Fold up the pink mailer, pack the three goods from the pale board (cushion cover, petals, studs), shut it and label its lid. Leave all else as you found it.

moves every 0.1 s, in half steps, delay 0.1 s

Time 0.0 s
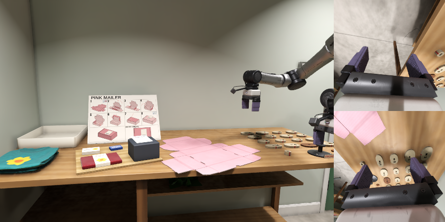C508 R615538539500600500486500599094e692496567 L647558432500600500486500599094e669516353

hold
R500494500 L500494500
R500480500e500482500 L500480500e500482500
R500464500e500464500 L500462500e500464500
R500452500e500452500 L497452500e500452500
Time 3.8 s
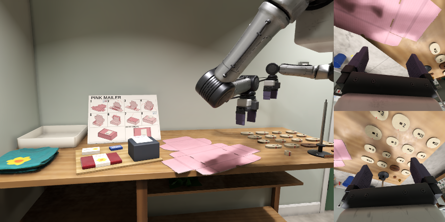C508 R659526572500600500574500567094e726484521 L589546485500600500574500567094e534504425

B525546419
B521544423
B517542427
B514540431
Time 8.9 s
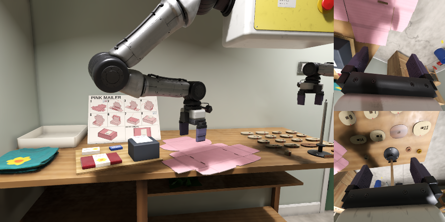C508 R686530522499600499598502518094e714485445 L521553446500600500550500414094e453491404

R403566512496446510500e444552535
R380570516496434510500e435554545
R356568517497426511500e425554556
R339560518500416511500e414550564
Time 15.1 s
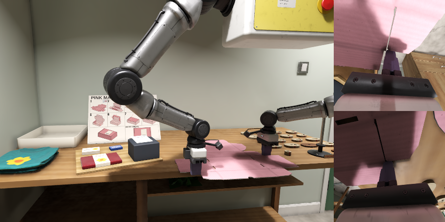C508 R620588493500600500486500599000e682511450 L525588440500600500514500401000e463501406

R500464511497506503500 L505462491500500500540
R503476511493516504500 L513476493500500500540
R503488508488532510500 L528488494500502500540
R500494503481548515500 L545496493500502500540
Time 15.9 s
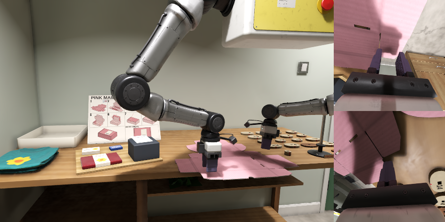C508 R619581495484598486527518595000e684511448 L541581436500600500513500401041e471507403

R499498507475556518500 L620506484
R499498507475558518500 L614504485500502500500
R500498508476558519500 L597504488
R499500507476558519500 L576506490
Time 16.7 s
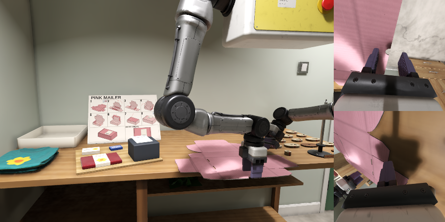C508 R620580498447583484573555541000e681514438 L576583432500600500512500401050e501520403

R497506506485536510500 L500528500
R497512506493516504500 L500526503
R492522506499504501500 L500524506
R483530500500500503500 L499522504
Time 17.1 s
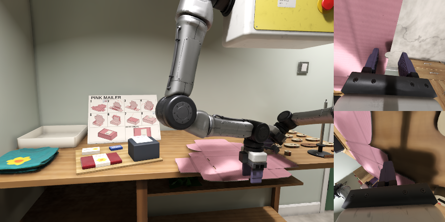C508 R619581499435576492575565509000e677516433 L576588431500600500512500401050e503520403

R473522496499500510500 L497514503
R470510496499500516500
R472504498499500518500
R477502498499500516500 L500498500
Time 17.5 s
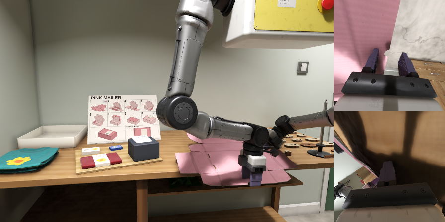C508 R614586500430571492571570508000e672518434 L576592432500600500512500401050e503521404

R484500499499500510500 L501490499
L500478497
L500464497e487498502
L500456500
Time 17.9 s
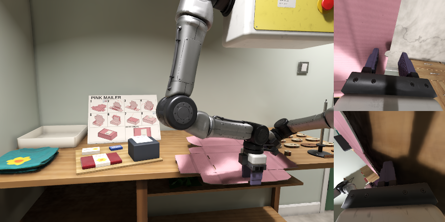C508 R611586499425565492565576507000e670519434 L576589432500600500512500401050e503521403

L499464507
L499478516
L495490534
L491494555
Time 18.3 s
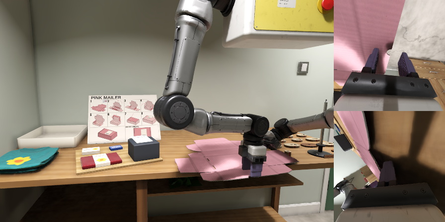C508 R611586499425566492565575507000e670519434 L576583432500600500512500401050e501520404

L484496584
L480498605
L480498616
L481498612
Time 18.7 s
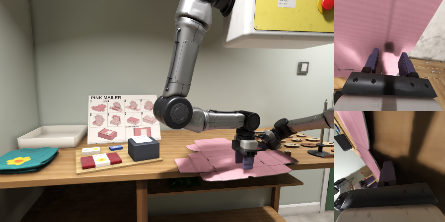C508 R611586499425566492565575507000e670519434 L573581449500600500512500401050e501521413

L485500585
L490504551
R500500497 L493508524
L497512509
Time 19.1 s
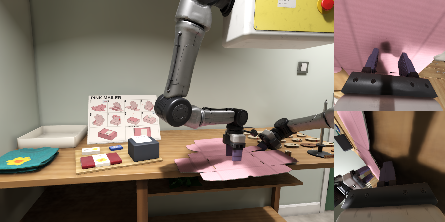C508 R611586500425566492565575507000e670519434 L570581466500600500512500401050e502521425

L499518504
L500526503
L501524501
R500498500 L500518500
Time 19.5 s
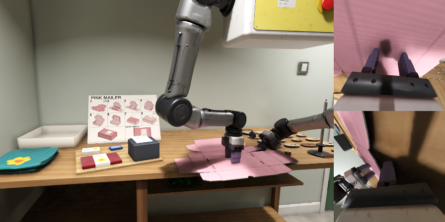C508 R611586499425566492565575507000e670519434 L570585468500600500512500401050e502522426

R496486499 L500516500
R490474499500498497500 L499516499
R480464498502498483500 L499518499
R470460496503500467500
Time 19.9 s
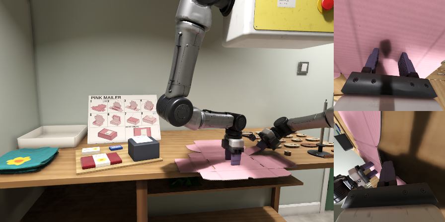C508 R610583499426566491566575508000e671519434 L570587468500600500512500401050e503522426

R456462494505500457500
R449470493506500456500
R443482493506500456500
R440494493505500455500
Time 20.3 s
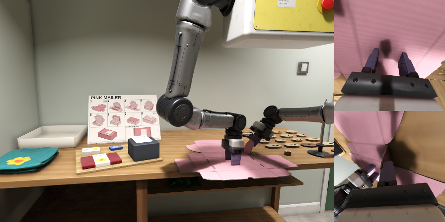C508 R602576498446584493583554510000e669519434 L570587468500600500512500401050e503522426

R442506494506500453500
R446518496507500457500
R456532494504500473500
R465538497501500490500
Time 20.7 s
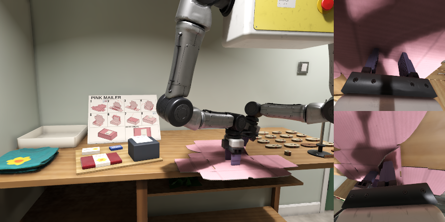C508 R590577497475597497596525511000e656522438 L570587468500600500512500401050e503522426

R479536496
R489528497
R496516499
R503502500
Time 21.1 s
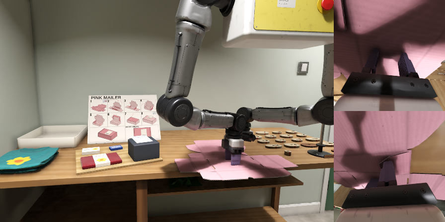C508 R584584496479598498597521511000e650523440 L570587468500600500512500401050e503522426

R508476500
R517454502
R531438505499500507500
R547432503498500514500
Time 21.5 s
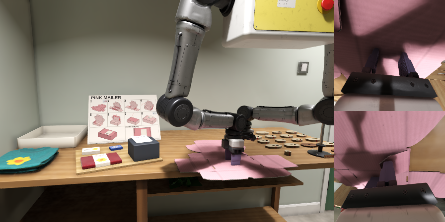C508 R585580496479598498597521511000e651523439 L570587468500600500512500401050e503522426

R572438483496500521500
R588448465498500526500
R587460458496500524500
R569468469498500520500
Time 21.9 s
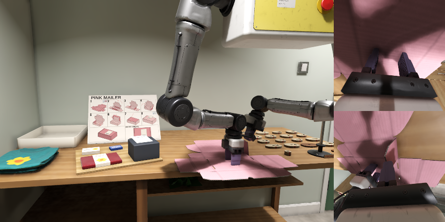C508 R598568493466594496593534511000e667520433 L570587468500600500512500401050e503522426

R539480482
hold
hold
hold
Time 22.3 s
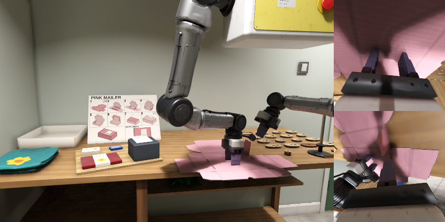C508 R607563489458591495590542510000e677516427 L570587468500600500512500401050e503522426

R503500500
hold
hold
R504500498
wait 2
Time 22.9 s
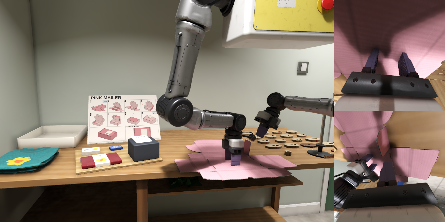C508 R607563489458591495590542510000e677516427 L570587468500600500512500401050e503522426

R501500501
hold
R507506487499500504500
R517514461497500511500
R531526430498500520500
R542534407496500527500e549462414
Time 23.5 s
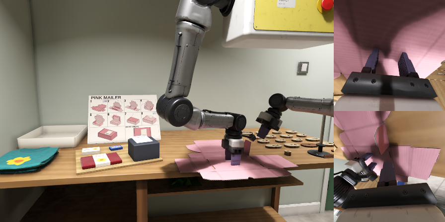C508 R609565486455589494589545510000e679515423 L570587468500600500512500401050e503522426

R546538394496500530500e550452410
R546540391497500533500e549448420
R547540393497500533500e547448434
R547538398496500530500e536454445
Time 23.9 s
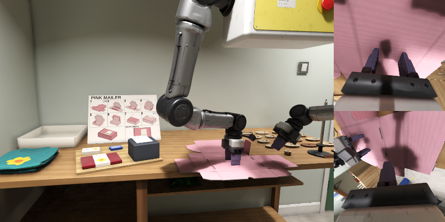C508 R616571468440580493579560509000e689506406 L570587468500600500512500401050e503522426

R539538416496500524500
R526542444498500517500
R511550471
R501562487
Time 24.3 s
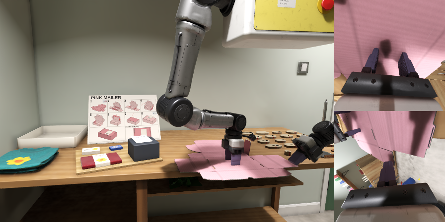C508 R624579449426566491566575507000e693499398 L570587468500600500512500401050e503522426

R496558496
R491540497
R477520498500500500500
R456510494
